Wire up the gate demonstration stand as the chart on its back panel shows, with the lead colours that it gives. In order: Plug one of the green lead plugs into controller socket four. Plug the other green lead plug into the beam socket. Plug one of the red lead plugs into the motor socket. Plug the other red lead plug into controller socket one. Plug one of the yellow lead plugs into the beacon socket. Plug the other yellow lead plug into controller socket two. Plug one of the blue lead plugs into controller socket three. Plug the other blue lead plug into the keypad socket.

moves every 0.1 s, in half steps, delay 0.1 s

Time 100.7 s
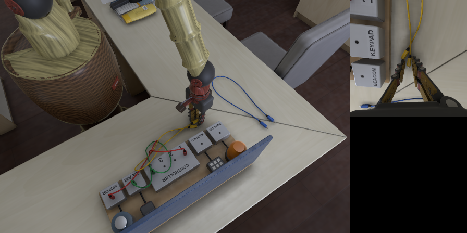C560 R512697358500600500435500576021e469533376

R492496494
hold
hold
hold
R499498502500512500496
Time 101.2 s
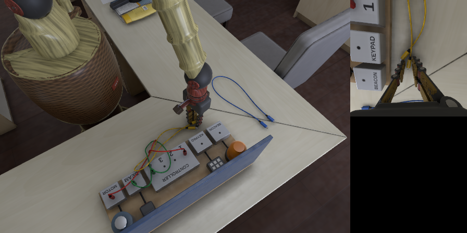C560 R510697357500600500435500576021e468533375

R498498504500524500500
R496498505500530500500
R496496505500528500500
R497496503500518500500
hold
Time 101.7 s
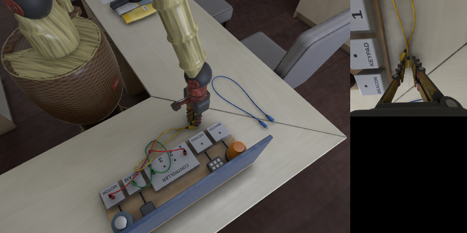C560 R510697358500600500451500587017e468533375

R493498497
R486498492
R481496489
R482496490
R489496495
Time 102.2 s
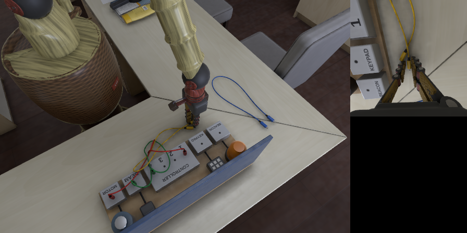C560 R508697357500600500453500588017e467532374

R494498499
hold
hold
hold
hold
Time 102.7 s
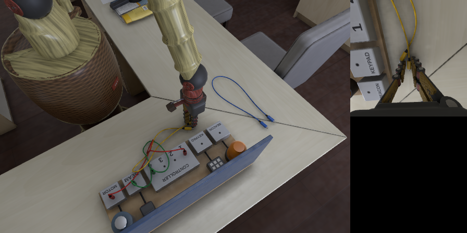C560 R507697356500600500453500588017e467532373

R494498498
R491498496
R488498497
R490498498
R490500498
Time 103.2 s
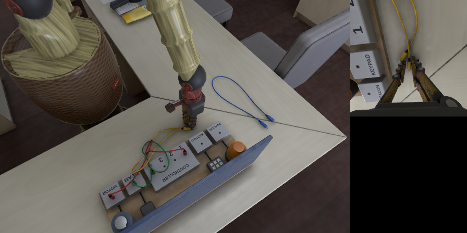C560 R506697355500600500453500588017e467532373

R491500496
R494502498
R498502499
R499504502
R499496502
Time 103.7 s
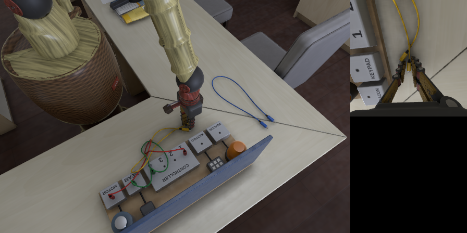C560 R504698355500600500453500588017e466532372

hold
hold
hold
hold
hold
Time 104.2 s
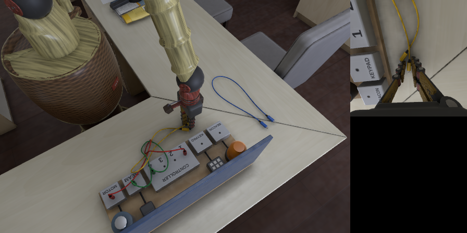C560 R504698355500600500453500588017e466532372

R497498501
R497500501500500500483
hold
hold
hold
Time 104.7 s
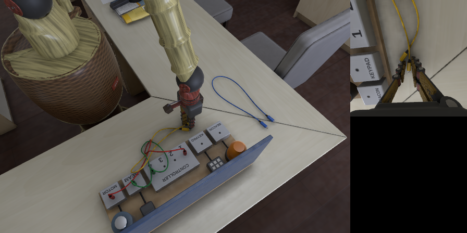C560 R504698355500600500453500588017e466532372

hold
hold
hold
hold
hold
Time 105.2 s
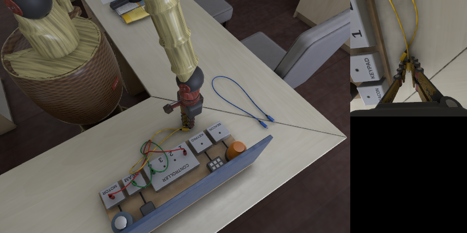C560 R504698355500600500453500588012e466532372

hold
R498474499
R498448499497496501500
R503422499491480511500
R500414500481462524500
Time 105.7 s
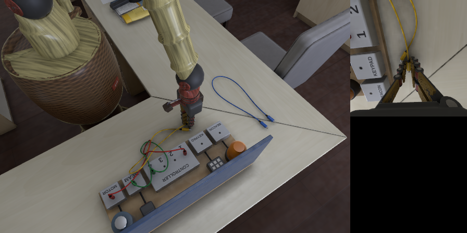C560 R504693355500600500452500588011e464528373

R503418497470450535500
R504428495458446541500
R508438492449446541500
R510444491443446536500
R515450491439446530500
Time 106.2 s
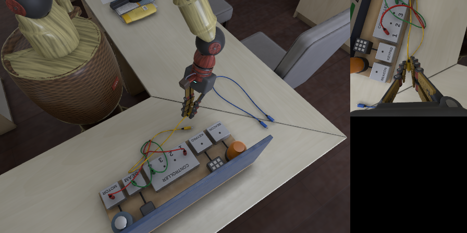C560 R505675354478592468421502561011e465522390

R522454490438448528500
R532462488436448522500
R539472484434446517500
R547484483434444513500
R549494482436442507500
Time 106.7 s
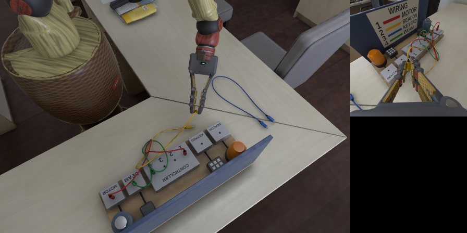C560 R511664351486555418402501517011e474532409

R555506478439440500500
R557516475444438493500
R556536472455442487500
R547550472470450485500
R529554478483468488500
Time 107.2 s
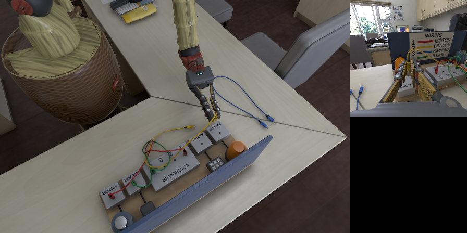C560 R526667345532509405405498468011e485558410

R511546485
R502528494
R498514499
R498508499
hold
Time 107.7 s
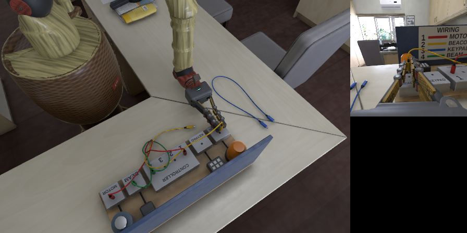C560 R530677342545500410410500455011e488574405

R499502497
hold
hold
hold
R496498498
R496502498
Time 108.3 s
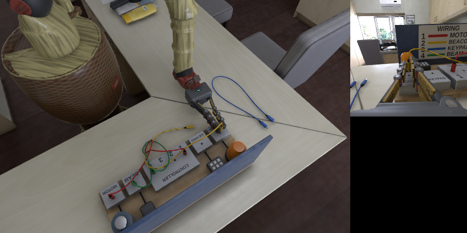C560 R530679342545500410410500455011e489575404

R498506499
R498508499
R498508499
R496508498
R497508497
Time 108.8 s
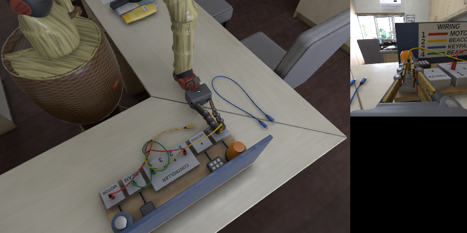C560 R530681342544500410410500456011e489577404

R499508497
R496508498
R496510498
R497512497
R497514497
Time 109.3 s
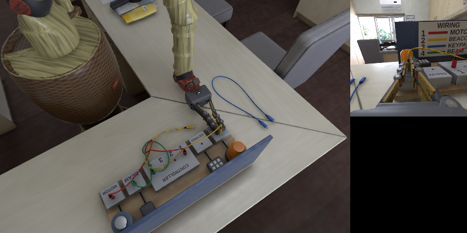C560 R530682342544499410410500456011e489579404

R498516495
R498516495
R497516497
R496516498
R496512498
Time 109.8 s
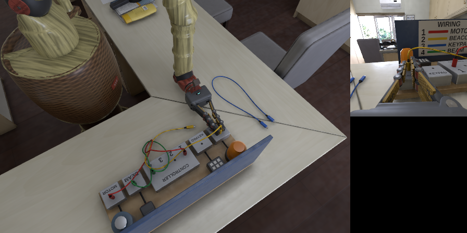C560 R530683342545499410410500455011e489580404

R496508498
R496504498
hold
hold
R496496498
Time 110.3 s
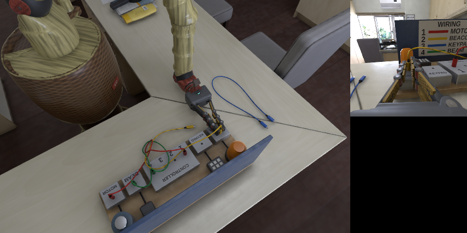C560 R530683342545500410410500455011e489580404

hold
hold
hold
R498496499500500500513
hold
hold
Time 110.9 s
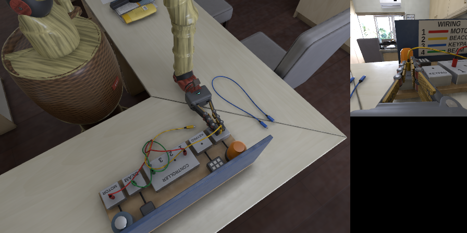C560 R530683342545500410410500455011e489579404

hold
hold
hold
R495498502
R485498520
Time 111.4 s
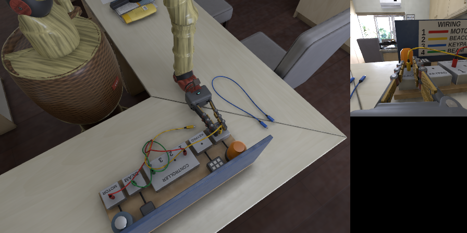C560 R530683342545500410410500455024e489579404

R475496542
R462484567506500502500
R458470582513500506506
R466458564533504514500
R478458532552510525500
